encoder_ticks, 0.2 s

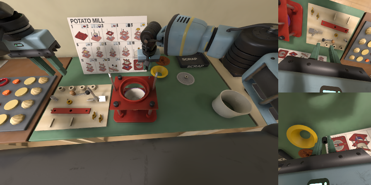R joints 123 16 -102 72 -92 76 -123, 631 -81 63, 18 -1 -98, 1 100 0, 18. L joints 133 55 -82 112 106 -104 60, 450 264 224, -1 -1 -100, 0 100 -1, 31. Torso joints 381. Base. Head -4 56. Camera 194 -4 451, 55 -4 -83, -7 -100 0
3450,2225,889,2866,1006,2910,654,18,3559,2669,1112,3321,3250,860,2727,31,381,0,0,2048,2005,2689

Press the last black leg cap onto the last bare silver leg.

3464,2258,908,2875,1060,2965,670,0,3559,2668,1111,3320,3250,860,2727,31,381,0,0,2048,2006,2688
